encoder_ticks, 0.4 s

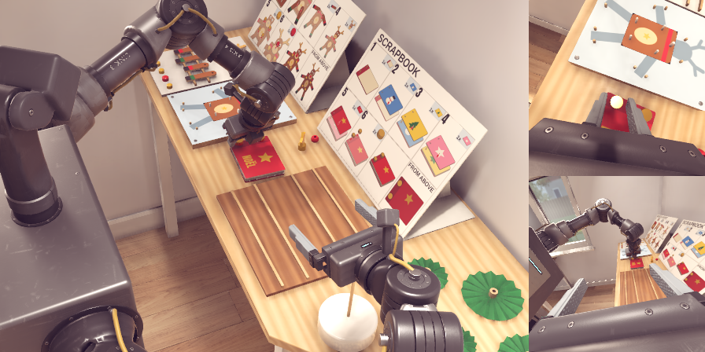R joints 59 42 -25 119 -60 26 -100, 461 -103 320, -3 98 -19, 100 4 3, 110. L joints 107 29 -139 88 -77 1 60, 544 459 35, -5 51 -86, 100 9 0, 34. Torso joints 631. Camera 60 -712 1078, 31 66 -68, 91 -42 1
2714,2523,1759,3401,1361,2345,913,110,3269,2377,464,3052,1169,2063,2726,34,631

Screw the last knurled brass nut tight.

2714,2523,1759,3401,1361,2345,913,110,3275,2400,474,3053,1183,2072,2715,34,632
